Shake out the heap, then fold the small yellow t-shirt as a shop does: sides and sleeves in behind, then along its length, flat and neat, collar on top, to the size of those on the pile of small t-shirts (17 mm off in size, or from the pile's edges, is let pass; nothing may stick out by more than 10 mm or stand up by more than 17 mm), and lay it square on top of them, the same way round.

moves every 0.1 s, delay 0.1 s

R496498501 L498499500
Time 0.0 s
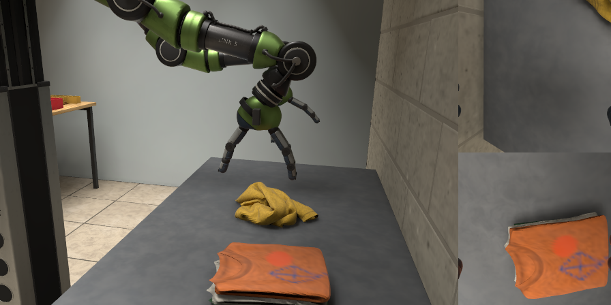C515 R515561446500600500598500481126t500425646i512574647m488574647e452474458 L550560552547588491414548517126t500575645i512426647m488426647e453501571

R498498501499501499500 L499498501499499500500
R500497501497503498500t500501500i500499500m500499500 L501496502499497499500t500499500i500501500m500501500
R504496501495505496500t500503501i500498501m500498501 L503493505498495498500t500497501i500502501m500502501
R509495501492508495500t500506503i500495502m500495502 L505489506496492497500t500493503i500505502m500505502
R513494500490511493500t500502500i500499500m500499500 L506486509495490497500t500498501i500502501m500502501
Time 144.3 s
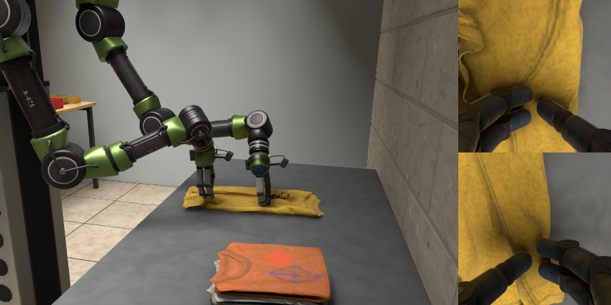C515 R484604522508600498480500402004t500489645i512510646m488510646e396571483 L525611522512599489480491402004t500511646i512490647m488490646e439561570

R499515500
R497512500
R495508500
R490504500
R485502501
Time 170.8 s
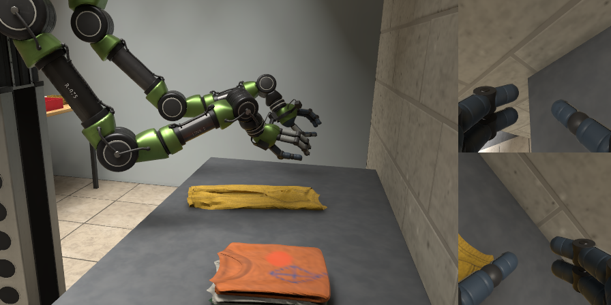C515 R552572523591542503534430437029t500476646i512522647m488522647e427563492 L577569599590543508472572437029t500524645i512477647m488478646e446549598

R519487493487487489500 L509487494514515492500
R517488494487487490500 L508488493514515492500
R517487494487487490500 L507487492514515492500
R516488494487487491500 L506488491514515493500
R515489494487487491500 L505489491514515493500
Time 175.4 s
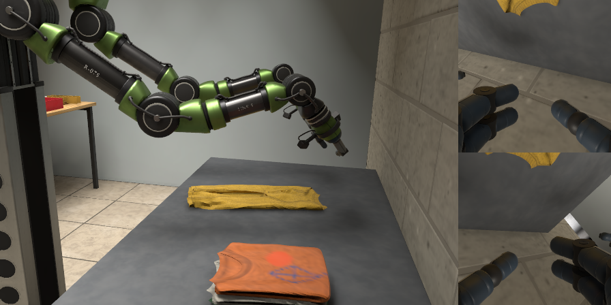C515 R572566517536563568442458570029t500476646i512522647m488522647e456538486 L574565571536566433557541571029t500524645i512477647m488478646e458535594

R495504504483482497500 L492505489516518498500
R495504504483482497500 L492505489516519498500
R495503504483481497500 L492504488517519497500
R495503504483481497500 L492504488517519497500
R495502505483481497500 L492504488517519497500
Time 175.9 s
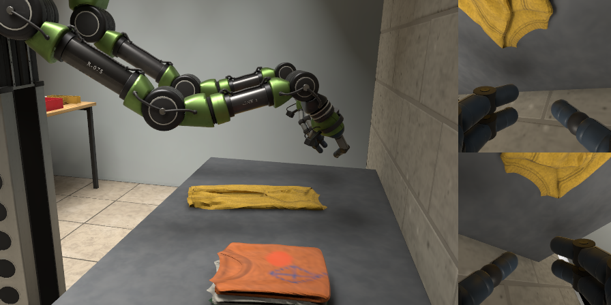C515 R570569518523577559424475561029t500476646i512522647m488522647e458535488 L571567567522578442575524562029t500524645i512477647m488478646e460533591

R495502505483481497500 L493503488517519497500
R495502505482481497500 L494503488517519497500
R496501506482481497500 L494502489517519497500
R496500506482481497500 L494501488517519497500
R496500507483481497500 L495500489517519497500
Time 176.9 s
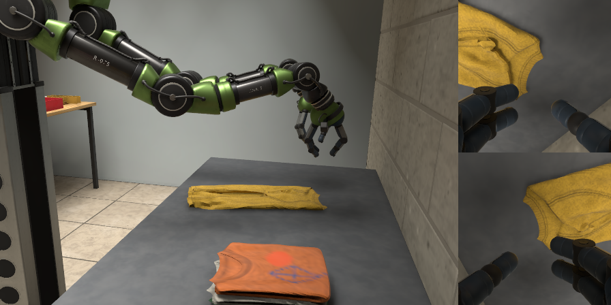C515 R568570522506596526402501520029t500476646i512522647m488522647e462527496 L568570559507596475598499522029t500524645i512477647m488478646e461530581

L498498497505506499500
R498498501497497499500
hold
hold
hold
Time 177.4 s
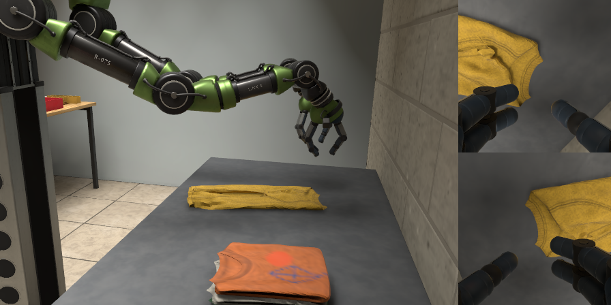C515 R568570523506598520401504513029t500476646i512522647m488522647e462526497 L568570558506598480599497515029t500524645i512477647m488478646e461529580

hold
hold
R498499500 L498499500
R497499500
hold
L498499501
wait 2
L498499500
hold
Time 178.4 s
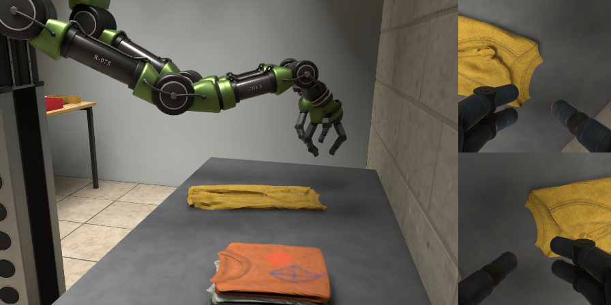C515 R568570523506598520401504513029t500476646i512522647m488522647e462527497 L567570558506598480599497515029t500524645i512477647m488478646e461529580

R499501500 L498501500
R499506500e503501500 L498506500e502504500
R498514500e503510500 L498514500e502512500
R498523500e503518500 L499523500e502519500
R498531500e502523500 L499531500e502524500
R499531500e502524500 L499531500e502525500
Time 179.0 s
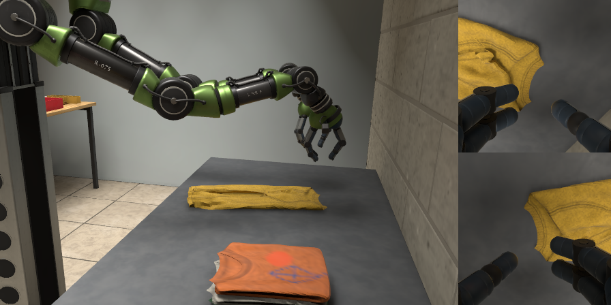C515 R568575523506598520401504513029t500476646i512522647m488522647e462530497 L567575558506598480599497515029t500524645i512477647m488478646e461533580

R498531499e502525500 L498531500e501526500
R498527499e503523500 L498527500e502525500
R498526499e503523500 L498526500e502524499
R499525500e503522500 L499525500e502524499
R499527500e503523500 L499527500e502524499
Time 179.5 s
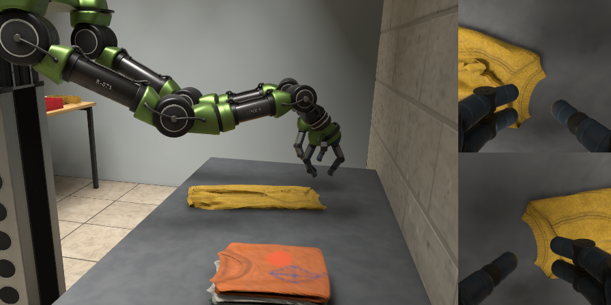C515 R568586523506598520401503513029t500476646i512522647m488522647e462541497 L567586558506598480599497515029t500524645i512477647m488478646e461544580

R499526500e503523500 L499526500e502524499
R498526500e502524500 L499526500e502524499
R498522500e503523500 L498522500e502524499
R498516500e503519500 L498516500e503520499
hold
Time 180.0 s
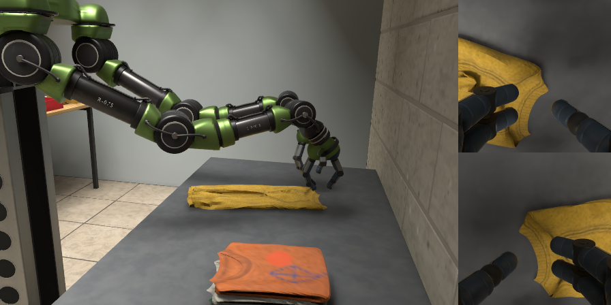C515 R568597523506598520401504513029t500476646i512522647m488522647e462551497 L567597558506598480599497515029t500524645i512477647m488478646e461554580

hold
hold
hold
R498502499499500501500 L499502499501500500500
R499504499498500501500t500502500i500499500m500499500 L500504499502500501500
R500507499497500502500 L500507498504500502500t500497499i500503499m500502499
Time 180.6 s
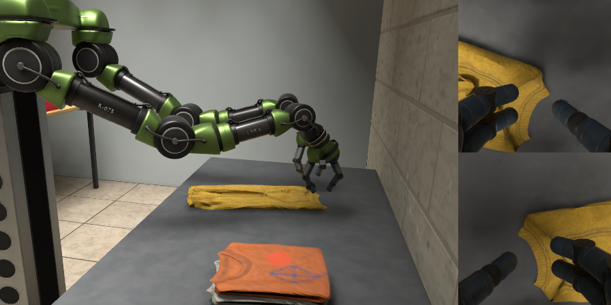C515 R568598523506598520401503513029t500476646i512522647m488522647e462555498 L567598558506598480599497515029t500524645i512477647m488478646e461558580

R500510500495500502500t500501500 L500509497505500503500t500497500i500503500m500502500
R501512500494500502500t500504499i500497499m500496499 L500512497506500504500t500498500i500502500
R501514500493500503500t500503500i500497500m500497500 L500514497507500504500t500499501i500502501m500502501
R501516500492500503500t500503499i500498499m500498499 L501515497508500504500t500499500i500501500m500501500
R500516500492500503500t500501500i500498500m500499500 L499516497508501504500t500495499i500504499m500504499
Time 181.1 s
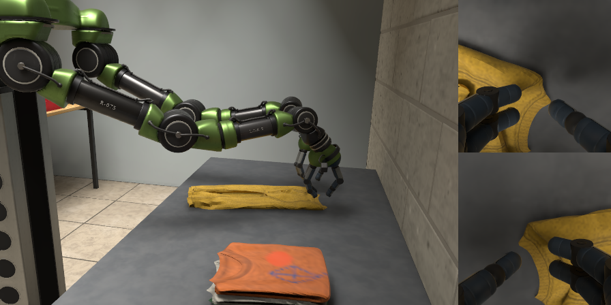C515 R569603523502599513401501513021t500480645i512519646m488519646e465548500 L568603558502599487599500515024t500521645i512480647m488480647e464552577

R499516501494500502500t500502500m500498500 L499516498506501503500t500499500i500502500m500501500
R497516500496500502500t500500501m500500501 L498516499505500503500t500496499i500503499m500503499
R496513499497500501500t500503500i500498500m500498500 L498515500t500499500i500501500m500501500
R495510499t500499500i500500501m500501500 L497512500t500501501i500499501m500500501
Rm500501500 L496509500500500500500t500502501i500499501m500499501
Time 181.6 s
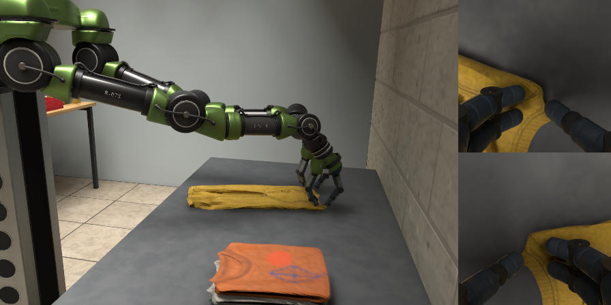C515 R569610523499600506401498513018t500483645i512517646m488517647e469536502 L568610557497600495599504515017t500517645i512483646m488483646e468544574

Rm500501500
hold
Ri500500499 L497500501
hold
hold
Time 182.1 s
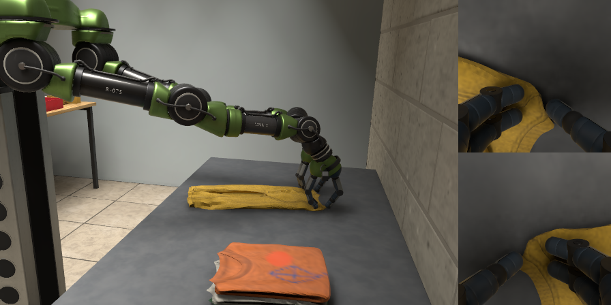C515 R569611523499600505401499513020t500481645i512518647m488518647e469534503 L568611557497600494599503515020t500519645i512482647m488482647e467544574

hold
hold
Rt500502500m500499500e497508499 Lt500498499i500502499m500502499
R495499499t500505499i500497500m500496499 L496499500t500495498i500505498m500504498
R494499499t500505500i500496500m500495500 L495499500t500499500i500501500m500501500
R493499499t500504500m500495500 L494499500t500498500i500502500m500502500
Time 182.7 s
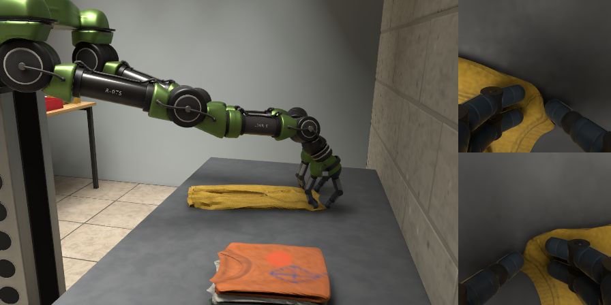C515 R569611523499600505401499513017t500483645i512517646m488517646e469536502 L568612557497600494599503515016t500517645i512484646m488484646e467544574

R493498500t500504500i500496500m500496500 Lt500496499i500503499m500503499
R493498500t500504500i500496500m500495500 L495499500t500493497i500505498m500506498
R494498500t500504500i500496500m500495500 L495499500t500494498i500505499
R494499499t500504500i500496500m500495500 L495498501
Rt500504500i500496500m500495500 Lt500498500m500502500
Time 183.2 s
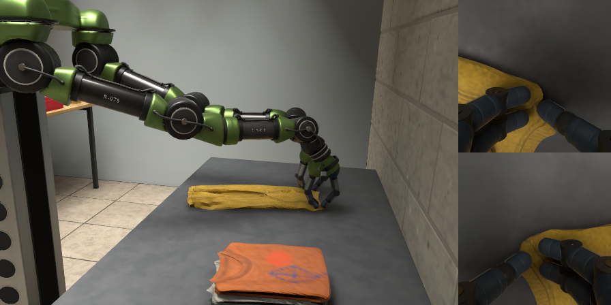C515 R568611523499600505401498513004t500489645i512512646m488510647e467544502 L567612557497600494599503515005t500511643i512489645m488489644e466548575

Rt500504500i500496500m500495500 Lt500498500i500502500m500502500
Rt500504500i500496500m500495500 L497499500i500502500m500502500
Rt500504500i500496500m500495500 Lt500498500i500503500m500502500
Rt500505500i500496500m500495500 Lm500502500
Ri500495500 Lt500498500m500502500
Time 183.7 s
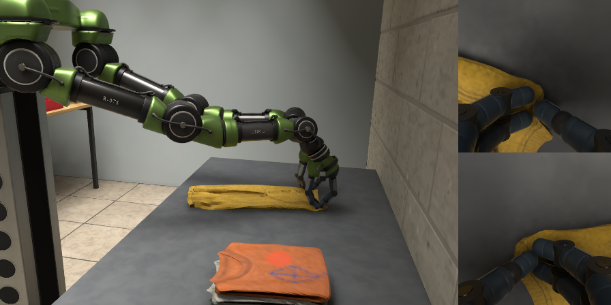C515 R567611523499600505401498513000t500495646i512506646m488504647e466545502 L567611557497600494599503515000t500508643i512492645m488492644e465549575

Ri500495500 Lt500498500i500502500m500502500
Rt500504498i500498499m500495498 Lt500497499i500502499
Rt500508496i500495497m500492496 Li500503499m500503499
Rt500511494i500493496m500490495
Rt500511495i500492497
Ri500493497
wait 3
R496498500
hold
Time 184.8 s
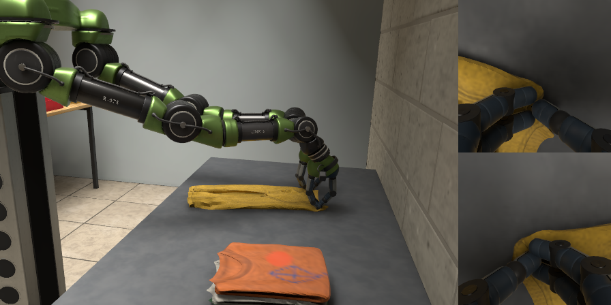C515 R567611523499600505401498513000t500497646i512504647m488503647e466546502 L567612557497600494599503515000t500506643i512493645m488494645e465549575

hold
hold
R497499499
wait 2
R498498499500500499500t500508496i500494497m500492496
R499498499t500504498i500497499m500496498
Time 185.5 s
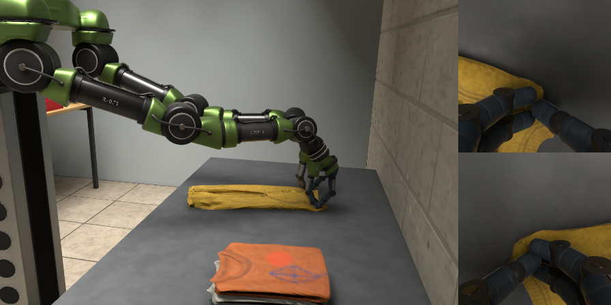C515 R567611523499600505401498513000t500497646i512504647m488503647e465547502 L567612557497600494599503515000t500506643i512493645m488494645e465549575

R500497499500500498500t500492500i500507500m500508499
R500497499t500496500i500502500m500503499
R500497499500500498500t500489500i500509500m500510500
R500497499t500496500i500503500m500504500
R500497499500500498500t500490500i500510500m500510500
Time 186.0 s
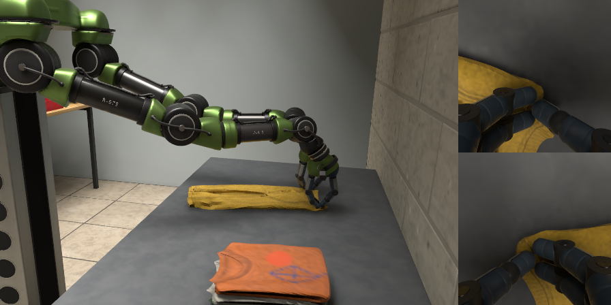C515 R568610523501600505401500513000t500491646i512508647m488508647e465547502 L567612557497600494599503515000t500506643i512493645m488494645e465549575

Rm500508500
R499501499
R498504499
R498506500
R498507500
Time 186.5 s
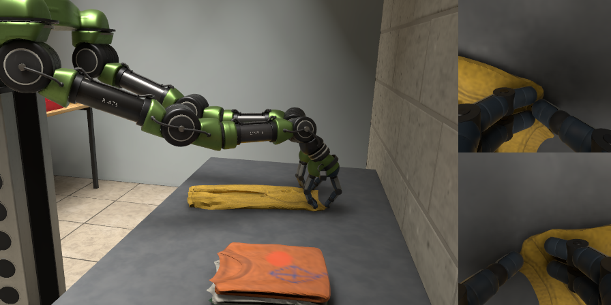C515 R568611522502600505401502513019t500481646i512517647m488518647e465548502 L567612557497600494599503515000t500506643i512493645m488494645e465549575

Ri500501500
hold
R497504499i500502501
hold
hold
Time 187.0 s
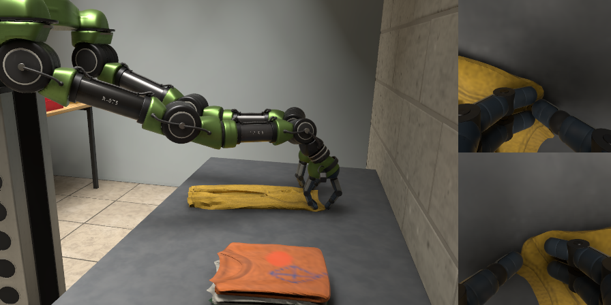C515 R569612522503600505401502513020t500481646i512517646m488518647e466546502 L566611557497600494599503515000t500506643i512493645m488494645e465549575

R497503499i500502502
Re499505499 L498498500e501501500
Ri500503502e499513499 Le501507500
Re498520499 Le501514500
Re499523499 Le501517500
Re499522499 L499499501e502517500
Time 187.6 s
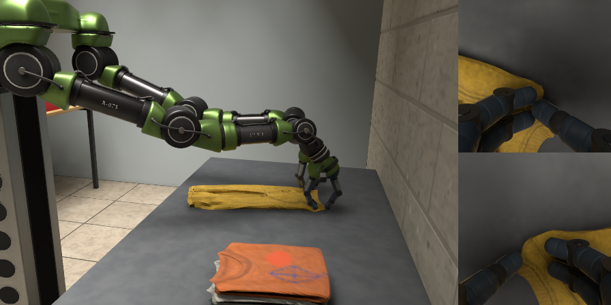C515 R569612522503600505401502513020t500481646i512517646m488518647e465549502 L566611557498600494599503515000t500506643i512493645m488494645e465552575

Ri500504502e500519500 L499500501e502513500
R497504500
hold
hold
hold
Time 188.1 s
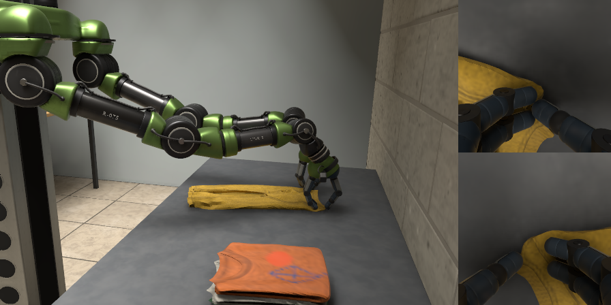C515 R569612522503600505401502513020t500481646i512517646m488518647e465556502 L567611557498600494599503515000t500506643i512493645m488494645e465558575

R497504499501500501500i500505503
R497505499501500502500
R497505499501500504500m500501500
R497506500500500504500
R498506500500500505500i500506502
R497506500501501504500
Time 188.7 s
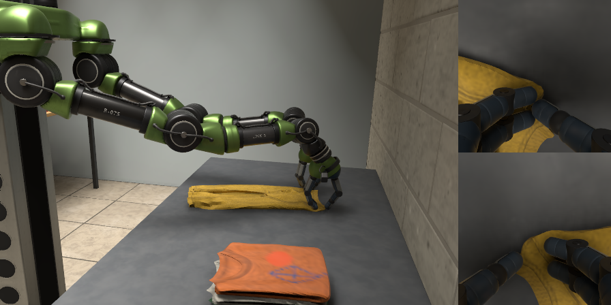C515 R569612522499600506401498513020t500481646i512517646m488518646e467552502 L566611557497600494599503515000t500506643i512493645m488494645e465558575

Ri500506502
Ri500506502
R495505500500500501500
Ri500507503
hold
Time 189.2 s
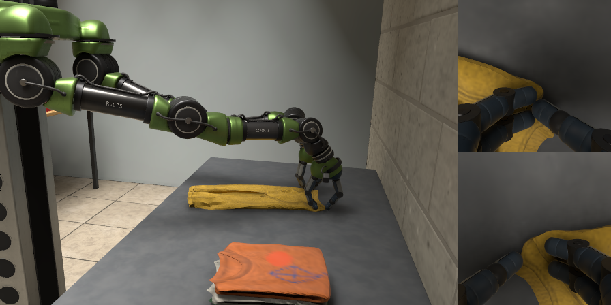C515 R569612522496600506401495513020t500481646i512517646m488519646e470543502 L567611557497600494599503515000t500506643i512493645m488494645e465558575

hold
Ri500507503
Rt500502500i500502502m500497500
R495506500t500504499i500499500m500498500
Rt500507498i500496499m500495499
R494506499t500509497i500494499m500494498
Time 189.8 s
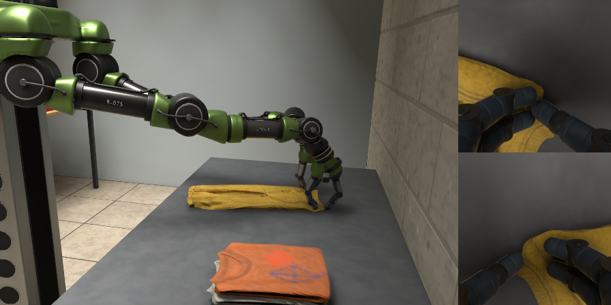C515 R569612523495600506401495513017t500483646i512516646m488517646e470541502 L566611557497600494599503515000t500506643i512493645m488494645e465558575

R494505499501500501500i500495499
Rt500505498i500496500m500496499
Ri500497500
R495504499t500503499
R494504499
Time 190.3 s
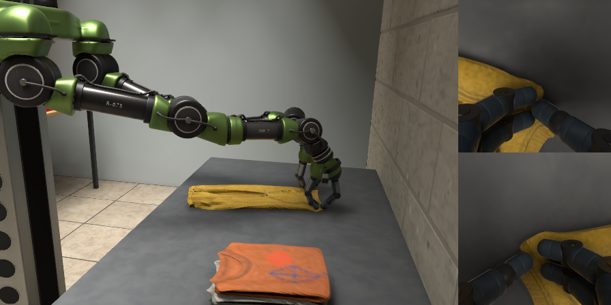C515 R568612523495600506401494513004t500490643i512511644m488511645e470542502 L566611557497600494599503515000t500506643i512493645m488494645e465558575

Ri500498501m500498500
hold
Rt500503499
R496504499500500501500
Ri500499500m500498499
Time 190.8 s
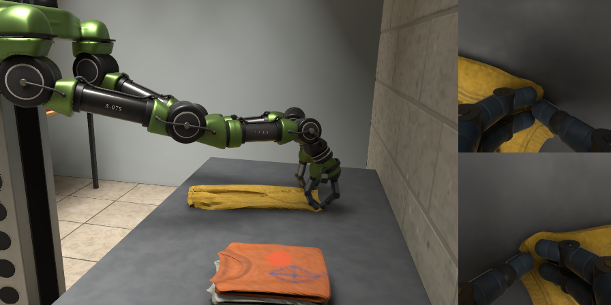C515 R567612523495600507401494513001t500491643i512509644m488510645e469546502 L566611557497600494599503515000t500506643i512493645m488494645e465558575

hold
hold
R496504498m500499500
hold
hold
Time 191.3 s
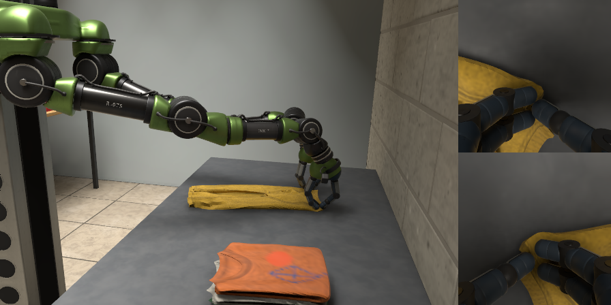C515 R568612523494600506401493513000t500492643i512509643m488509644e470543502 L566611557497600494599503515000t500506643i512493645m488494645e465558575

R496501498e499502499 L499497500
R496495498e499495499 L499490500e501488500
R496485498e499488499 L498481500e501480500
R496475499e499479499 L498472500e501473500
R496469499t500502500i500498500e499475500 L497469500e501469500
R495472499m500499500e501469500 L497472500e502468500
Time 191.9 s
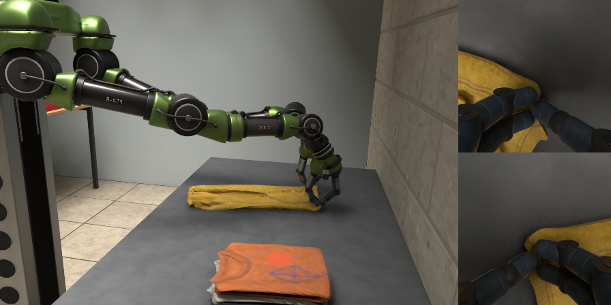C515 R568608523494600507401493513000t500493642i512508644m488508644e469541502 L567606557497600494599503515000t500506643i512493645m488494645e465554575

R496481499e501474500 L498481500e502474500
Rt500498503i500501502m500500502e502481500 Le501483500
Rt500498503i500501503
Rt500500502i500500502m500499502
Rt500502501i500497501m500497501
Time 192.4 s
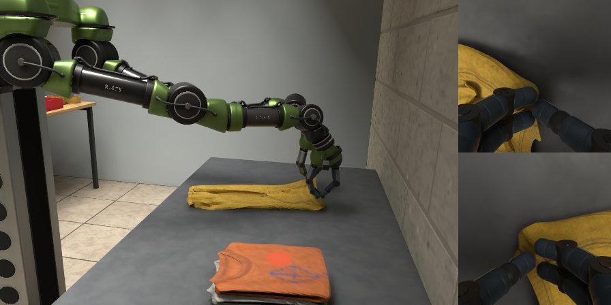C515 R567603523494600507401493513000t500492645i512508646m488508646e469533502 L567600557497600494599503515000t500506643i512493645m488494645e465547575

R496498499i500496500m500496500 L498499500
Rt500503499i500497499m500498499
Rt500507497i500495498m500495498
Rt500509496i500493497m500494497
hold
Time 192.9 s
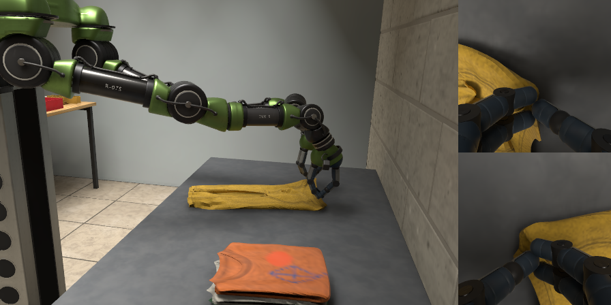C515 R568603523494600507401493513000t500496645i512505646m488505646e470532502 L567600557497600494599503515000t500506643i512493645m488494645e465547575

Rt500502499i500498499m500499499 L498498500
Rt500501500i500499500m500499500e499508500 Le502499500
Re498515499 Le502503500
R495498499e498522499 Le502508500
Re498524499 L498498500e503511500
Re499524500 Le503514500
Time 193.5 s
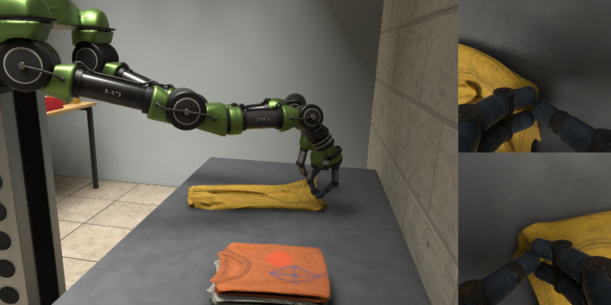C515 R567602522494600507401493513000t500496645i512505647m488505646e468539502 L567600557498600494599503515000t500506643i512493645m488494645e465550575

Re500524500 Le504516500
R497498500e501522500 Le505517500
Re502520500 Le505516500
Re503517500 Le505514500
R498499500e503514500 Le505512500
